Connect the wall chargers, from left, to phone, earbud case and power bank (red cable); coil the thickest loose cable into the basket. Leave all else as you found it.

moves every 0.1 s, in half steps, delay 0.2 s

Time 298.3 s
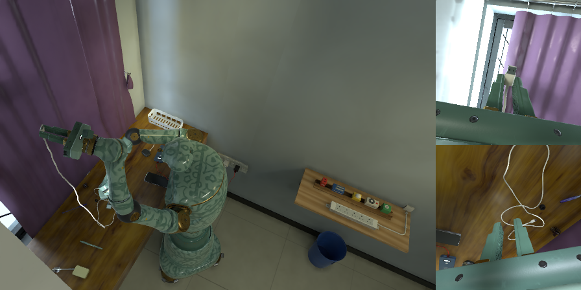C552 R396926470492597522407501463019e427835514 L384704413403476508508500600014e447786388

hold
hold
hold
hold
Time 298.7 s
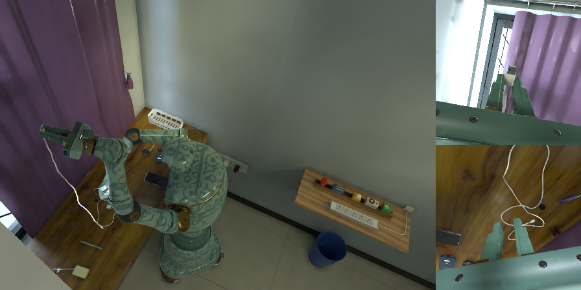C552 R396926470492597522407501463019e427835514 L384704413403476508508500600014e447786388

hold
B500500498
B500499493
B500498487
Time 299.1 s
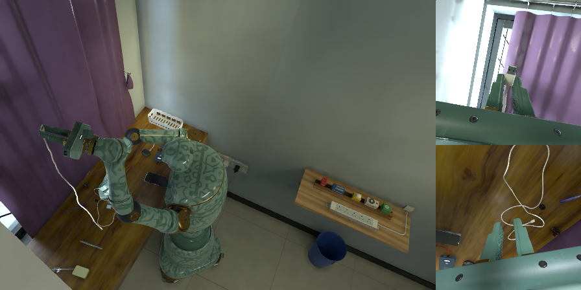C552 R396926470492597522407501463019e427835515 L384704413403476508508500600014e447786388

B499498480
R502498501 B499497473
B499496467
B499495461
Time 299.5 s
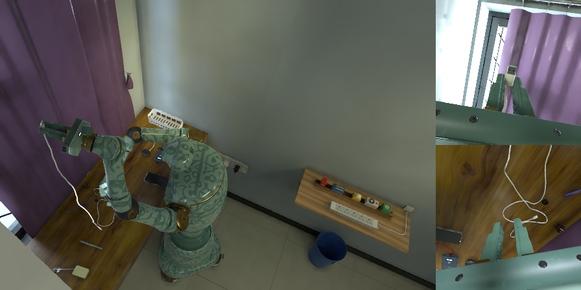C552 R397926478493597522405501468019e431835521 L382704421404476514514500599014e443786393

B498494454
B498494449
B498493443
B498492438
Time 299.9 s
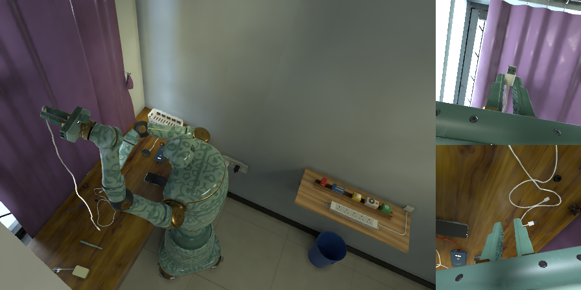C552 R400926493496597523402501479019e440835533 L378704439406476525525500597014e435786405

B497492434
B497492430
B497491426
B497491423
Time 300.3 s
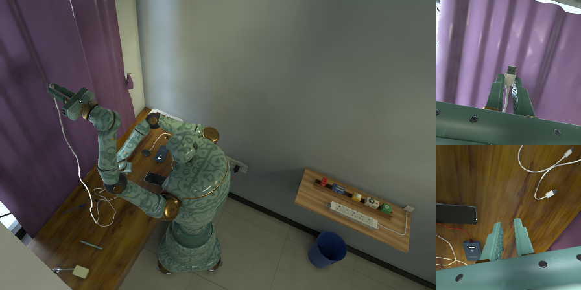C552 R409926517500597523400501499019e457835550 L377704468413476542543500590014e426786425

B497491421
B497490419
B497490417
B497490415
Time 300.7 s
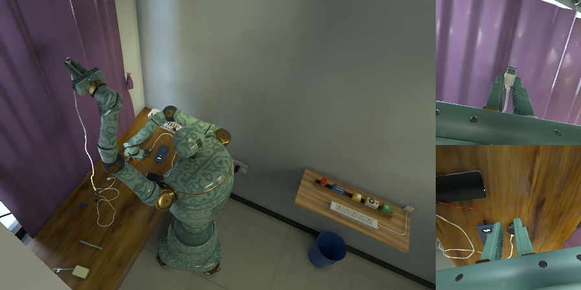C552 R426926544506597523402501522019e480835564 L384704503425476561563500577014e421786451

B497489415
B496489416
B496490416
B497490417
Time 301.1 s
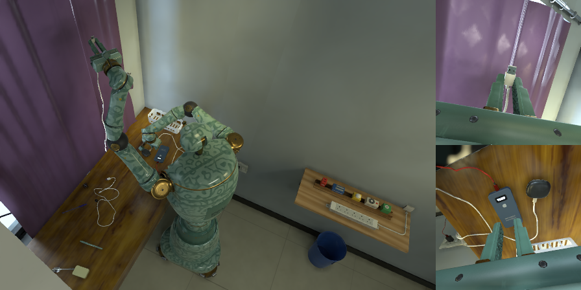C552 R451926568511597520411501546019e509835573 L400704539443476578581500559014e423786479

B497490419
B497491422
B497491425
B497491428
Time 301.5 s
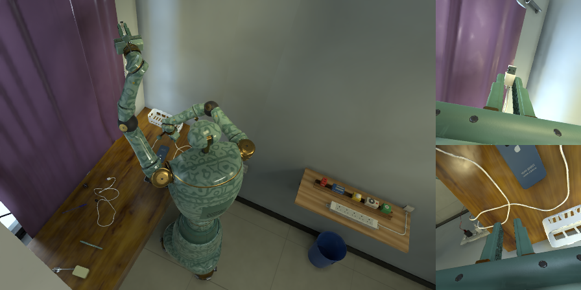C552 R484926585516597516427501569019e538835575 L427704572467476591594500534014e431786504

B497492432
B498493436
B498493441
B498493446
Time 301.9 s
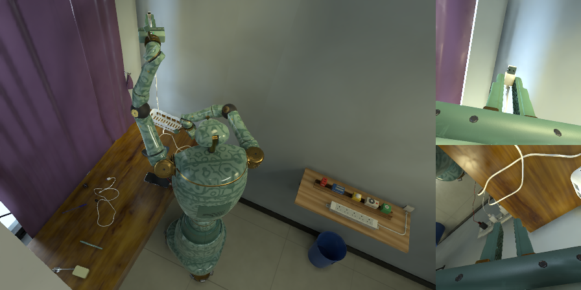C552 R509926591519597513441501581019e562835571 L450704588484476596599500516014e443786524

B498494451
B499495457
B499495463
B499496470
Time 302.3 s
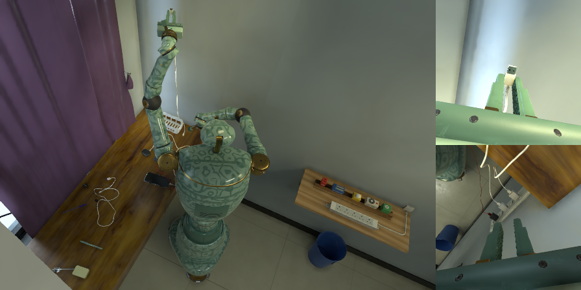C552 R530926593521597510455501589019e578835565 L472704599499476597600500500014e454786536

B499497476
B499498483
B500499490
hold
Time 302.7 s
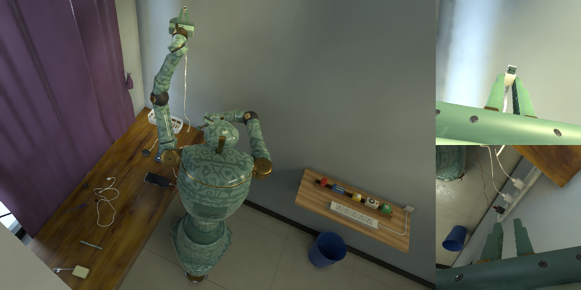C552 R542926592522597508463501593019e586835561 L484704604508476597600500492014e460786541

hold
hold
hold
hold
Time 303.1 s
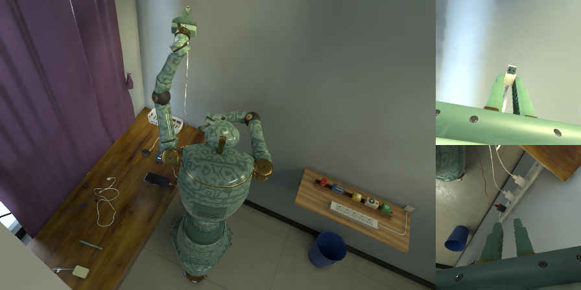C552 R543926592522597508464501593019e587835560 L486704605509476597600500491014e460786542

hold
hold
R489494499499506520500 L498500504
R478490500499512542500 L495502509500498500500
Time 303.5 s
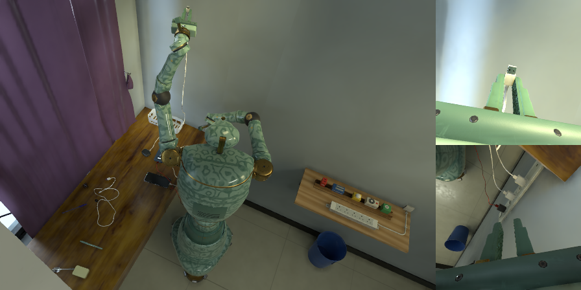C552 R543926592522597508464501593019e587835560 L486704605509476597600500491014e460786542

R475488501498514548500 L494506520500494500500
R475486501497514550500 L490508529502492501500
R474484502497514550500 L484510532503492499500
R474482502499514551500 L481510533503492499500
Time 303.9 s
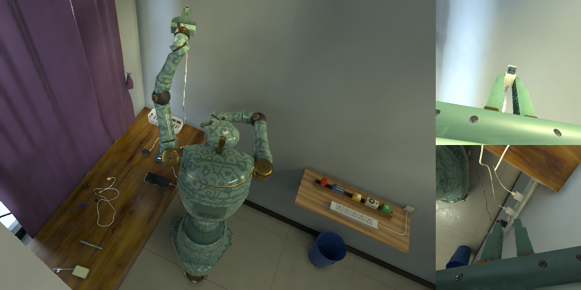C552 R539924593495600506473493596019e603838561 L485705608506476597600500494014e460787544

R474482502499514551500 L485510533502492501500
R475482501497514550500 L487510534502492501500
R475480501497514550500 L485510533500490500500
R474478502499514551500 L483512534500490500500
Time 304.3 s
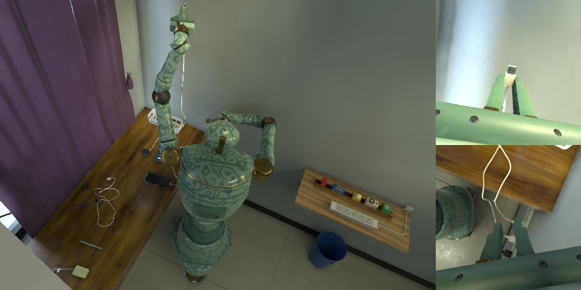C552 R533920593460591506487487598019e619847559 L481708615501474597600500499014e460789546

R476478503499514551500 L484510532502492501500
R478478504497514550500 L483510534503492499500
R477476502497514550500 L485510533503492499500
R479476502499514551500 L485512533502492501500
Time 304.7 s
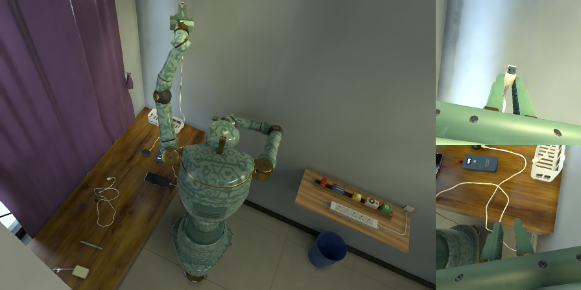C552 R528915594430571511502487599019e629861554 L477710623494474596600500506014e461790548

R479474502499514551500 L485510533502492501500
R479474502499514551500 L484510532500490500500
R480474503497514550500 L486510531500492500500
R483476502499512546500 L487508529503492499500
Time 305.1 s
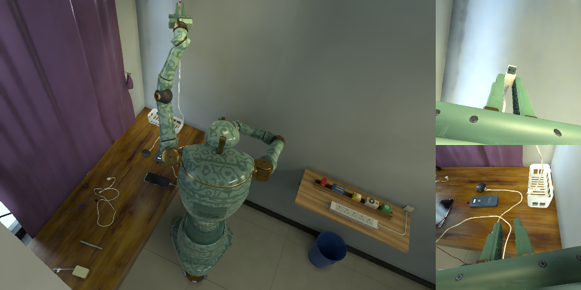C552 R523910595411542518517493598019e634878547 L474713631488473596599500512014e464791550

R490484502501508530500 L489506521503494499500
R497494501501504512500 L492504512
L495502504500498500500
hold
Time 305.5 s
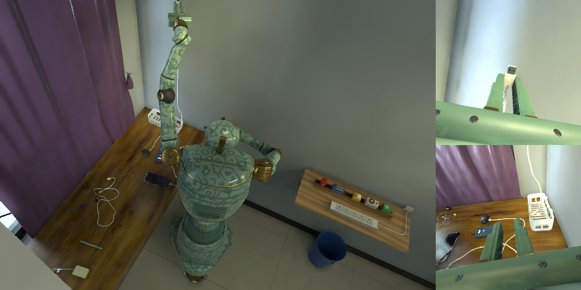C552 R521906596405518525526500597019e632891539 L471715637483472595599500517014e466792551

hold
hold
hold
hold
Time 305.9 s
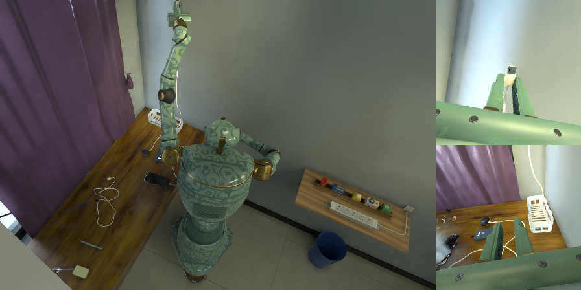C552 R521906596405517525526500597019e632892539 L471715638483472595598500518014e466792551

hold
hold
hold
hold
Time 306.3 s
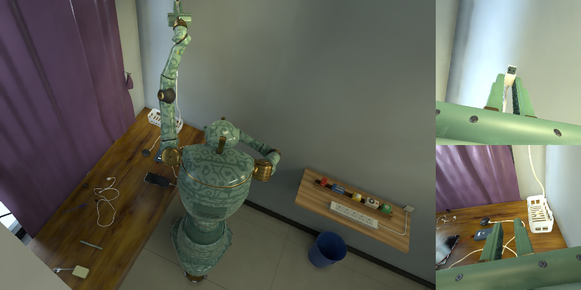C552 R521906596405517525526500597019e632892539 L471715637483472595598500518014e466792551

hold
hold
hold
hold
